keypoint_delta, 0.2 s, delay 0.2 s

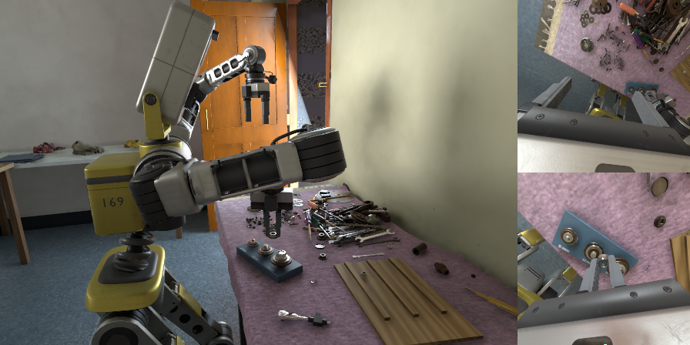R 26 380 806, 0 100 0, 99 0 -13, 18. L -11 100 1111, 0 100 0, 50 0 -87, 110. Base. Camera 472, -1 25 97, 100 4 0

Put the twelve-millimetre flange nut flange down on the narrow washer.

R490506514517499497482499504 L500500500 B500500500
